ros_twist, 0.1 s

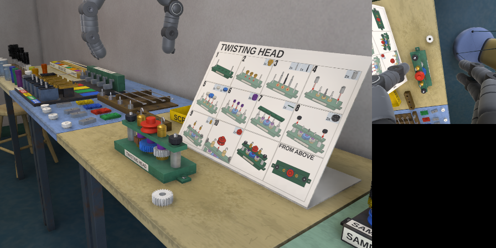R 568 27 284, 1 -1 -100, -99 -13 -1, 102, tips 0 -63 176, 15 61 178, -15 61 178. Base. Camera 487 -568 334, 27 91 -31, 96 -28 0

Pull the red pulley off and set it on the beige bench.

twist: {linear: {x: 0.012, y: 0.001, z: -0.007}, angular: {x: 0.00, y: 0.00, z: 0.00}}
gripper: {position: 0.102}
thumb: {thumb_x: 0.000, thumb_y: 0.000, thumb_z: 0.000}
index: {index_x: 0.000, index_y: 0.000, index_z: 0.000}
middle: {middle_x: 0.000, middle_y: 0.000, middle_z: 0.000}
cmd_vel: {linear: {x: 0.064, y: 0.003}, angular: {z: 0.42}}
